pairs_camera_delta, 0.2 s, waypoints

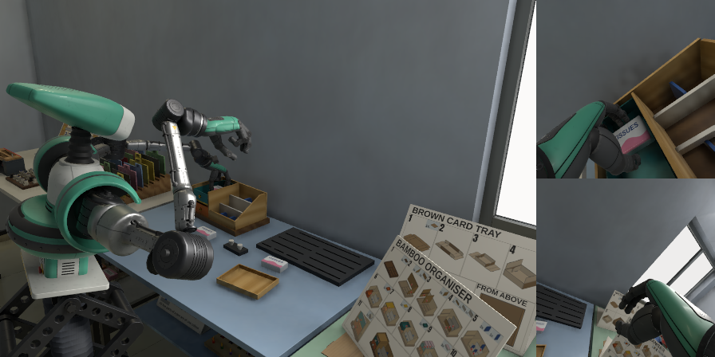R -77 -69 1243, 42 74 53, 74 -61 27, 18, tips 15 30 124, 24 63 125, 7 63 125, -10 41 66, -21 39 59. L -210 45 2076, -1 94 33, -71 22 -67, 58, tips 15 -10 125, 24 -83 125, 6 -83 125, -10 -41 63, -22 -39 56. Base. Camera 1605, 1 -94 -33

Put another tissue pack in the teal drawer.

R: position x=+0 y=+0 z=+0 grip=+1 thumb thumb_x=+0 thumb_y=+1 thumb_z=+0 middle middle_x=+0 middle_y=-1 middle_z=+0 ring ring_x=+0 ring_y=+0 ring_z=+0 little little_x=+0 little_y=+0 little_z=+0 | L: position x=+0 y=-1 z=+0 rotation rx=+0.4 ry=+0.1 rz=-0.2 grip=+1 thumb thumb_x=+0 thumb_y=+0 thumb_z=+0 index index_x=+0 index_y=-1 index_z=+0 middle middle_x=+0 middle_y=-1 middle_z=+0 ring ring_x=+0 ring_y=+0 ring_z=+1 little little_x=+1 little_y=+0 little_z=+2
